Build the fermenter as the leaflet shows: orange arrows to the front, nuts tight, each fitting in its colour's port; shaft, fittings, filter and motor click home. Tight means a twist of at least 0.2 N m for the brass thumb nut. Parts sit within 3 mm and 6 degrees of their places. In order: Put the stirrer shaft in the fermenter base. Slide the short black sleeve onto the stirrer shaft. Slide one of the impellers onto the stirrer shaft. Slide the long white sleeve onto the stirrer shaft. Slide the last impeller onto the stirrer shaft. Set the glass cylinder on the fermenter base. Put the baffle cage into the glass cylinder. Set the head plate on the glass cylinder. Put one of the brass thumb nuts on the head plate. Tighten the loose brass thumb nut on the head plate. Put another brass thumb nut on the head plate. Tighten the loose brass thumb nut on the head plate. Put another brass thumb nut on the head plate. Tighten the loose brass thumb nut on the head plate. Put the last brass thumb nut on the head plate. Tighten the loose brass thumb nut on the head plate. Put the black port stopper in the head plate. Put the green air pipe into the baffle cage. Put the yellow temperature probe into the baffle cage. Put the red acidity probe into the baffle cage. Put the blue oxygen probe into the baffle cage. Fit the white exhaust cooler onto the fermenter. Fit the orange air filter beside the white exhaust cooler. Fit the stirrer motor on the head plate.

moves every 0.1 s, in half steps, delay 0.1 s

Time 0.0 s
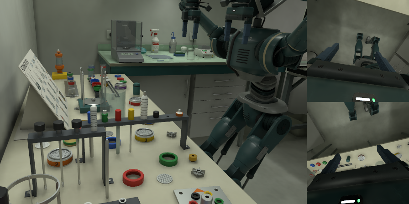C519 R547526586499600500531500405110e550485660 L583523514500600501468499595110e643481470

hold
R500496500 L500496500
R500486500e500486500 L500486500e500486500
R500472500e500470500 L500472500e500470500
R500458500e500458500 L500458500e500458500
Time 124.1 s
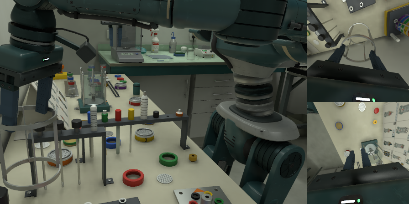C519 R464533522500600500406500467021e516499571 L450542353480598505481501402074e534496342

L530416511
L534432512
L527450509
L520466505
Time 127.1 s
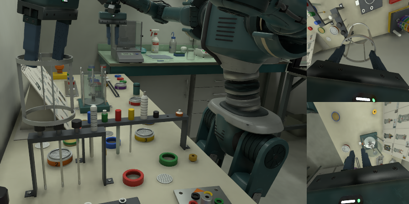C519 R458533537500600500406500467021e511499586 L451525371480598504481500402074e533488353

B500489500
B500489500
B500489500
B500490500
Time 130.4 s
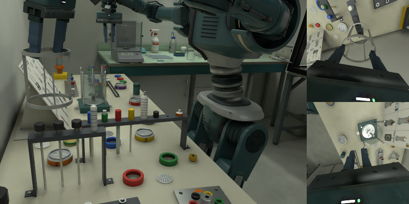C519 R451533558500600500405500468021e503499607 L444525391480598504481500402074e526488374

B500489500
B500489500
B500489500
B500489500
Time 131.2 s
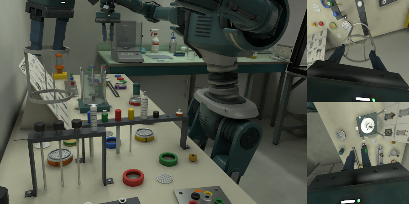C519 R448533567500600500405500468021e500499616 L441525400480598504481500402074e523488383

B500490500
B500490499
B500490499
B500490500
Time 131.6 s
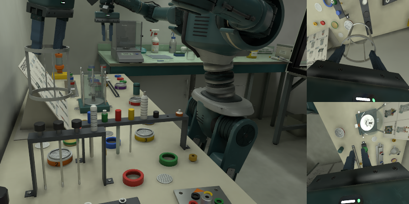C519 R447533571500600500405500468021e499499620 L439525405480598504480500402074e521488388

B500491500
B500492500
B500492500
B500492500
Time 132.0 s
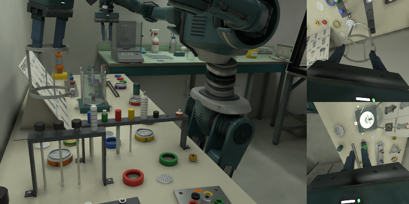C519 R446533575500600500405500468021e498499624 L438525408480598504480500402074e520488391

B500493500
B500494500
B500495500
B500496500
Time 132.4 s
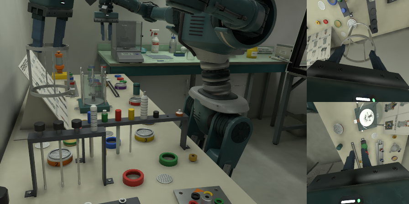C519 R445533577500600500405500468021e497499626 L437525411480598504480500402074e519488394

B500497500
B500497500
hold
hold
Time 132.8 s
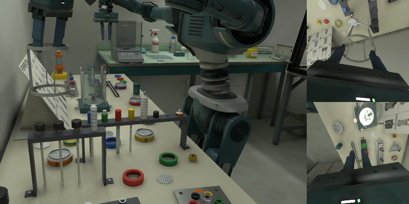C519 R444533579500600500405500468021e497499628 L437525412480598504480500402074e518488395

hold
B500499500
B500498500
B500497500
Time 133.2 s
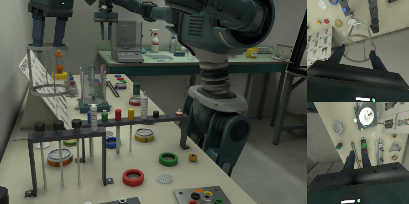C519 R444533579500600500405500468021e497499628 L437525412480598504480500402074e518488395

B500496500
B500496500
B500495500
B500494500
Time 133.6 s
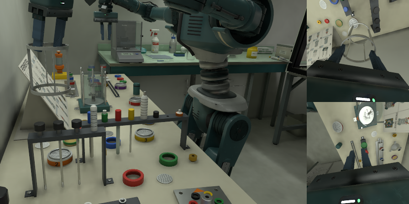C519 R444533580500600500405500468021e496499629 L436525414480598504480500402074e518488397

B500493500
B500493500
B500492500
B500492500
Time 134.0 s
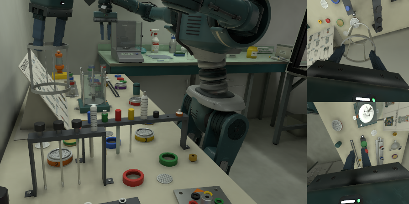C519 R443533583500600500405500468021e495499632 L435525417480598504480500402074e517488399

B500491499
B500490499
B500490500
B500490500
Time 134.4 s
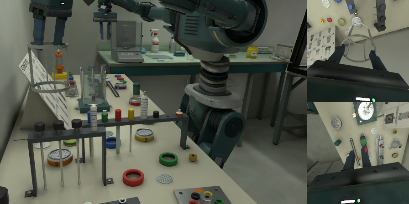C519 R442533587500600500405500468021e494499636 L434525421480598504480500402074e515488403

B500489500
B500489500
B500489500
B500489500
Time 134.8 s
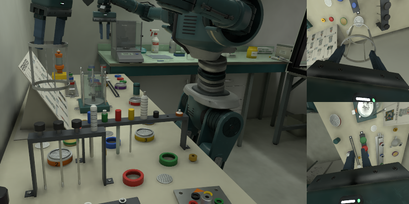C519 R440533591500600500405500468021e492499641 L432525425480598504480500402074e514488408

B500489500
B500489500
B500489500
B500489500
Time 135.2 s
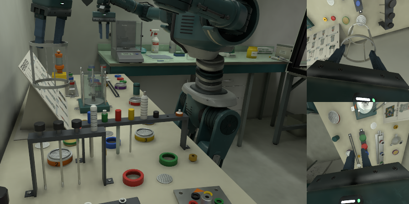C519 R439533596500600500405500468021e491499645 L431525429480598504480500402074e512488412

B500490500
B500490499
B500490499
B500490500
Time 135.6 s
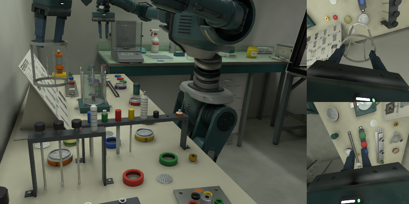C519 R437533600500600500405500468021e490499649 L429525434480598504480500402074e511488416

B500491500
B500492500
B500493500
B500493500
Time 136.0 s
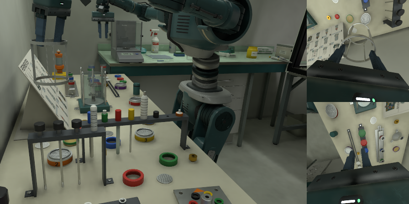C519 R436533604500600500405500468021e488499653 L428525437480598504480500402074e510488420

B500494500
B500494500
B500495500
B500496500
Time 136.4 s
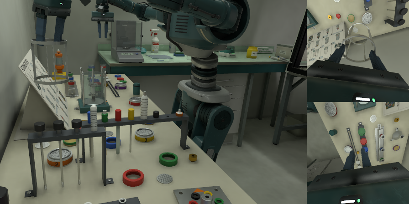C519 R435533606500600500405500468021e488499655 L427525440480598504480500402074e509488422

B500497500
hold
B500499500
hold
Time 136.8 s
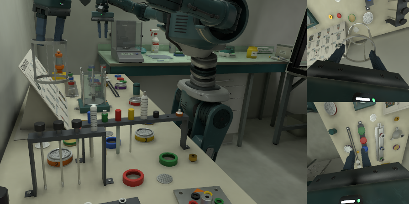C519 R435533607500600500405500468021e487499656 L427525441480598504480500402074e508488423

B500499500
B500498500
hold
B500497500
B500496500
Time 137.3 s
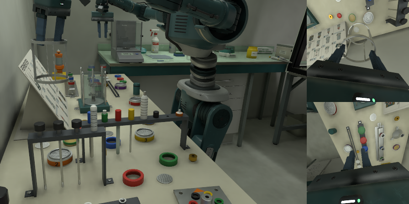C519 R435533608500600500405500468021e487499657 L426525442480598504480500402074e508488424

B500495500
B500495500
B500494500
B500493500
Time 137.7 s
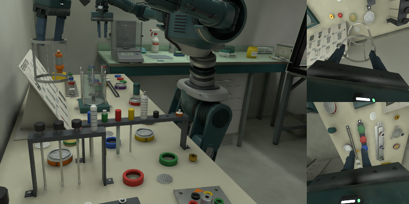C519 R434533610500600500405500468021e486499659 L426525443480598504480500402074e507488426

B500492500
B500491499
B500491499
B500491500
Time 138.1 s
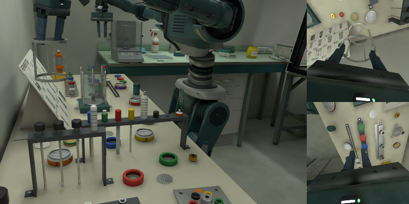C519 R433533613500600500405500468021e485499662 L424525447480598504480500402074e506488429

B500491500
B500490500
B500489500
B500489500
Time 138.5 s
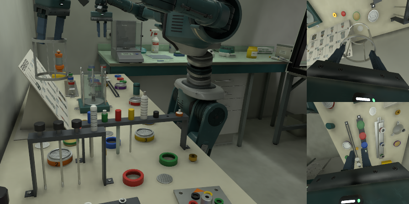C519 R432533617500600500405500468021e484499666 L423525451480598504480500402074e505488433

B500489500
B500489500
B500489500
B500489500
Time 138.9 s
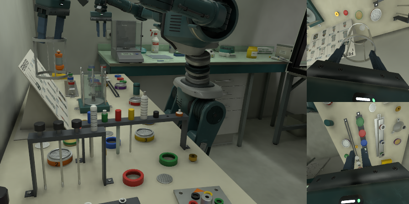C519 R430533621500600500405500468021e482499671 L422525455480598504480500402074e503488438

B500489500
B500489500
B500489499
B500490499
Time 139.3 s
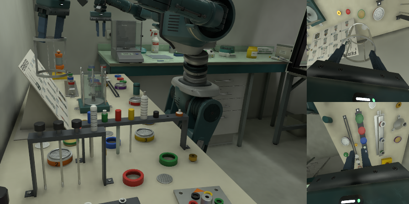C519 R429533626500600500405500468021e481499675 L420525460480598504480500402074e502488442

B500490500
B500490500
B500491500
B500492500
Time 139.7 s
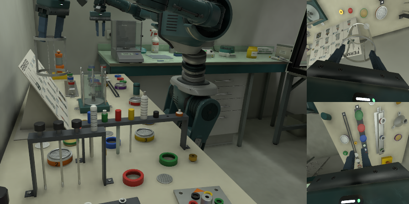C519 R427533630500600500405500468021e480499679 L419525464480598504480500402074e500488446

B500492500
B500493500
B500493500
B500494500
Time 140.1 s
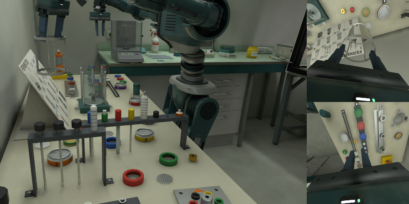C519 R426533633500600500405500468021e479499682 L418525467480598504480500402074e499488449

B500495500
B500496500
B500497500
B500497500
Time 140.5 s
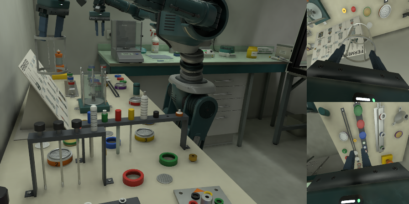C519 R426533635500600500405500468021e478499684 L417525469480598504480500402074e499488451

hold
hold
B500497500
B500490500
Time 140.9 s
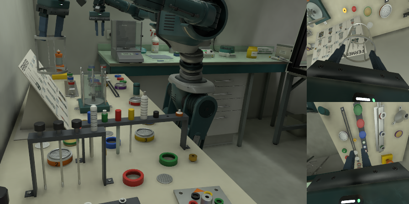C519 R425533636500600500405500468021e478499685 L417525470480598504480500402074e498488452

R501500502 L501498502 B500485500
B500485499
B500491499
hold
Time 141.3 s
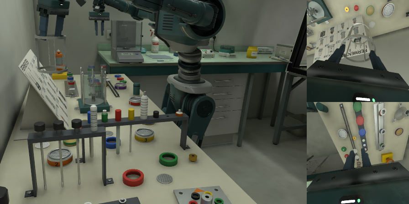C519 R424533642500600500405500468021e476499690 L415525476480598504480500402074e496488457

hold
L501500498
hold
hold
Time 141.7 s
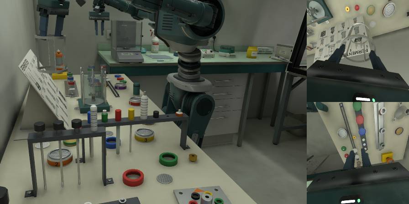C519 R424533641500600500405500468021e476499690 L415525475480598505480500402074e497488456

hold
hold
hold
L509502531500512500500
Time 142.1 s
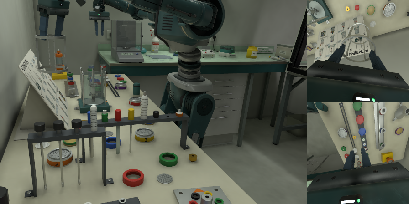C519 R424533641500600500405500468021e476499690 L415525475480598505480500402074e497488456

L516504564500526500500
L523506591500538500500
L525508605500542500500
L527510613500544500500
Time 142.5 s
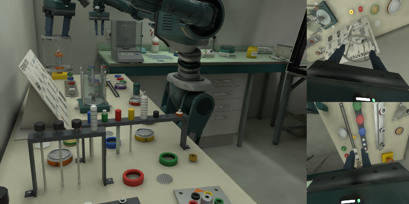C519 R424533641500600500405500468021e476499690 L418526489482598508460500408074e495489458

L529508612500546500500
L529508610500546500500
L529508610500546500500
L529508612500546500500
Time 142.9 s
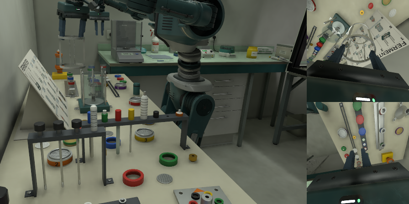C519 R424533641500600500405500468021e476499690 L424528513485598513432500426074e490490463

L531508610499544498500
L530508606499542498500
L526508599502540499500
L521506583502534499500
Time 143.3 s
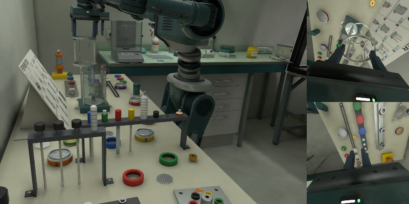C519 R424533641500600500405500468021e476499690 L430530536491598517413500452074e483491473

L518508564500526500500
L510514537500516500500
L505520517500508500500
L501514504
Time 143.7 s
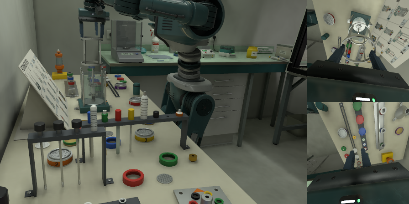C519 R424533641500600500405500468021e476499690 L433533548494598518406500467074e480492478

hold
hold
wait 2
L500500500
L500504500
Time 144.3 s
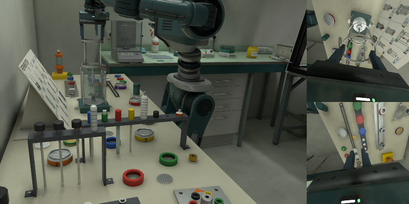C519 R424533641500600500405500468021e476499690 L433534548494598518405500467074e480493478

L500522500502498499500
L500540500502496499500
L500546500502496499500
L500540500502498499500
